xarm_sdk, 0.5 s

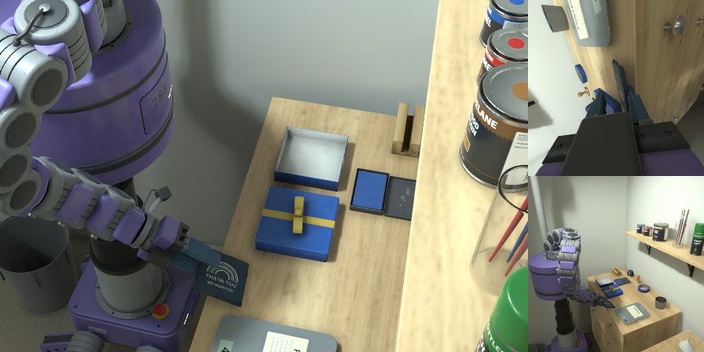R 304 -206 55, 81 7 -58, -57 -6 -82, 40. Camera 604 -936 1212, -16 63 -76, 97 25 0
arm.set_servo_cartesian([303.9, -206.2, 54.6, -125.2, -0.6, -84.9])
arm.set_gripper_position(365)

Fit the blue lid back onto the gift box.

arm.set_servo_cartesian([304.3, -206.2, 54.2, -125.3, -0.5, -84.9])
arm.set_gripper_position(3)
